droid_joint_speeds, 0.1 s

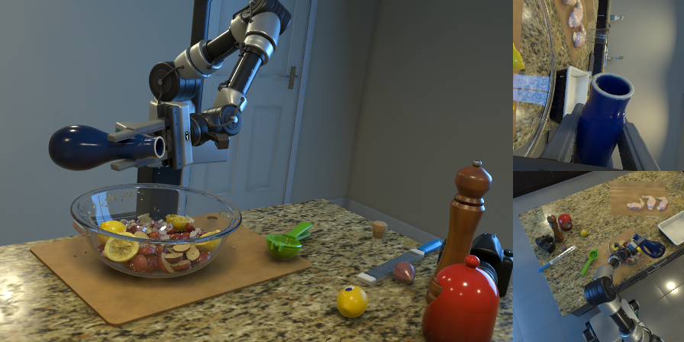R joints -21 50 -50 112 -96 39 74, 509 -404 221, 19 -97 -14, -4 -15 99, 45. Torso joints 266. Camera 1495 -885 513, -74 62 -27, 61 78 12

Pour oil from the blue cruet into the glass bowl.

[-0.11, -0.41, -0.05, 0.14, -0.08, -0.07, 0.42, 0.73, 0.000]
